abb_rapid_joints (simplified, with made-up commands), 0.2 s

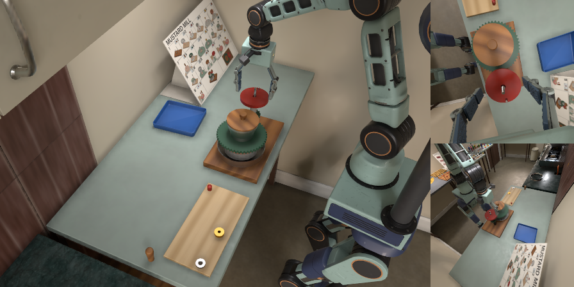R joints 12 17 -1 106 0 57 -113, 472 -98 221, 1 0 -100, 98 18 1, 103. Torso joints 373. Base. Camera 12 888 1070, 37 -59 -72, -85 -53 0
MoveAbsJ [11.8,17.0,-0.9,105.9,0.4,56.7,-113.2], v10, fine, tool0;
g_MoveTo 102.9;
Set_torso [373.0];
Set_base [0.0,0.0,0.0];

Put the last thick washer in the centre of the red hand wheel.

MoveAbsJ [8.8,13.2,0.4,106.2,-0.1,60.2,-108.7], v300, fine, tool0;
g_MoveTo 62.9;
Set_base [0.0,0.1,0.0];
